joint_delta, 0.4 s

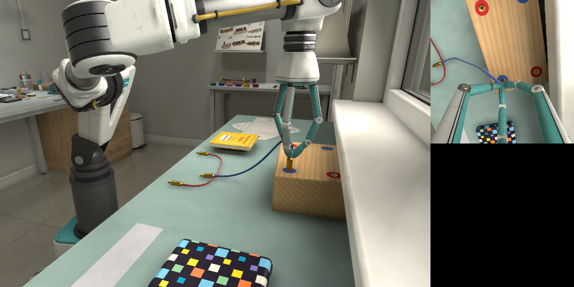R joints -37 126 66 70 -74 99 -112, 682 -382 128, 0 0 -100, 58 -82 0, 0, tips 0 -5 199, 4 4 200, -3 2 199. Torso joints 109. Base. Camera 581 -968 340, -10 94 -32, 99 10 0

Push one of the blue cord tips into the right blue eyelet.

R504501498500500504500502t500509497i489492495m511494496 B500500500
